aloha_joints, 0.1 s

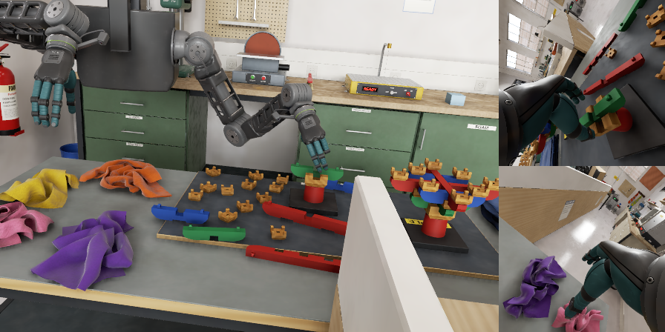R joints 102 17 -92 81 -113 77 -113, 636 5 304, 0 0 -100, 100 0 0, 96, tips 15 -12 123, 21 106 124, 4 106 125, -13 107 122. L joints -9 26 47 118 31 -78 -38, 391 636 145, 8 45 -89, -100 3 -8, 65, tips 15 -6 125, 24 -86 126, 7 -86 125, -10 -42 62. Torso joints 337. Base. Camera 1573 373 549, -94 5 -34, 2 100 7
[-0.157, 0.450, 0.820, 2.055, 0.546, -1.364, -0.663, 0.68, 0.015, -0.006, 0.125, 0.024, -0.086, 0.126, 0.007, -0.086, 0.125, -0.010, -0.042, 0.062, 1.775, 0.296, -1.605, 1.418, -1.970, 1.353, -1.968, 1.00, 0.015, -0.012, 0.123, 0.021, 0.106, 0.124, 0.004, 0.106, 0.125, -0.013, 0.107, 0.122, 0.337, 0.000, 0.000, 0.000]

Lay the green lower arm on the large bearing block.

[-0.115, 0.407, 0.826, 2.071, 0.464, -1.376, -0.532, 0.69, 0.015, -0.006, 0.125, 0.024, -0.087, 0.126, 0.007, -0.087, 0.125, -0.010, -0.041, 0.066, 1.775, 0.296, -1.605, 1.418, -1.970, 1.353, -1.968, 1.00, 0.015, -0.012, 0.123, 0.021, 0.106, 0.124, 0.004, 0.106, 0.125, -0.013, 0.107, 0.122, 0.337, 0.000, 0.000, 0.000]
